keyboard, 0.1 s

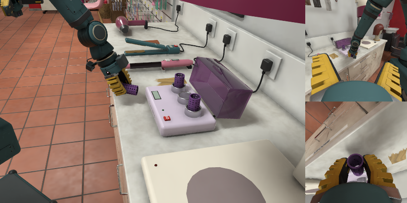R -86 385 683, 44 90 -2, 23 -10 97, 32. L -424 162 835, 85 7 -51, -52 18 -84, 87. Camera 1304, 2 54 84, 100 -3 0

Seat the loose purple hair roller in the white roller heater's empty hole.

R> d5 r5 i3 e3 x5
